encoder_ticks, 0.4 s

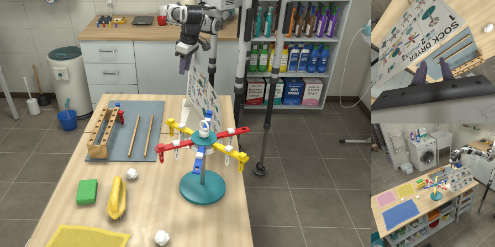R joints -26 112 -88 52 -81 111 -48, 637 485 1178, 9 -13 -99, 81 59 0, 33. Torso joints 685. Base. Camera 1168 1565 1741, -36 -74 -57, -89 45 -1
1754,3317,1048,2642,1128,3308,1505,33,685,0,0,2048

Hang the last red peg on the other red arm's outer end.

1879,3277,1054,2683,1116,3251,1402,33,685,0,0,2048
